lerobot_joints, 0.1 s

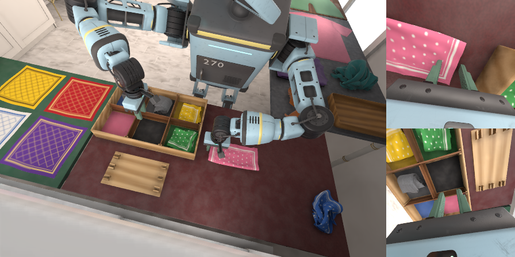R joints 144 60 -122 121 101 -78 -33, 418 -289 202, 1 1 -100, 100 -1 1, 29. L joints 104 18 -108 103 78 -73 -88, 410 44 17, 0 2 -100, 6 -100 -2, 42. Torso joints 443. Base. Camera 785 -43 793, -51 -4 -86, -22 97 9
{"right_j1.pos": 143.8, "right_j2.pos": 59.5, "right_j3.pos": -122.0, "right_j4.pos": 121.0, "right_j5.pos": 101.3, "right_j6.pos": -77.9, "right_j7.pos": -33.4, "right_grip.pos": 26, "left_j1.pos": 104.5, "left_j2.pos": 18.1, "left_j3.pos": -107.9, "left_j4.pos": 103.3, "left_j5.pos": 77.5, "left_j6.pos": -73.5, "left_j7.pos": -88.4, "left_grip.pos": 38, "t1.pos": 443.1, "forward.pos": 0.0, "left.pos": 0.0, "turn_left.pos": 0.0}

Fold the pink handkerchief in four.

{"right_j1.pos": 143.8, "right_j2.pos": 59.5, "right_j3.pos": -122.0, "right_j4.pos": 121.0, "right_j5.pos": 101.3, "right_j6.pos": -77.9, "right_j7.pos": -33.4, "right_grip.pos": 26, "left_j1.pos": 104.0, "left_j2.pos": 18.2, "left_j3.pos": -108.2, "left_j4.pos": 103.1, "left_j5.pos": 77.1, "left_j6.pos": -73.2, "left_j7.pos": -88.5, "left_grip.pos": 38, "t1.pos": 443.1, "forward.pos": 0.0, "left.pos": 0.0, "turn_left.pos": 0.0}
